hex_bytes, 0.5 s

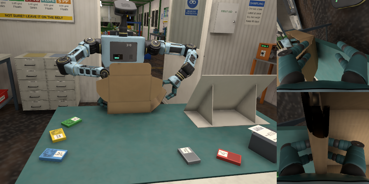R -161 493 1057, 1 100 -1, 99 -1 14, 3, tips 19 -11 105, 19 8 105, -19 8 105, -19 -10 105. L 181 423 1182, -67 72 -17, 73 68 3, 69, tips 18 43 129, 19 -43 129, -19 -42 128, -19 43 129. Base. Camera 1347, 1 34 94, 100 -4 0

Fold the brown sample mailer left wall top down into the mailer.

800800800800800800FFF8008008008008008008008008008008008005D860685A5AAA4891F6168008008008008008008007ED808800800800800800800
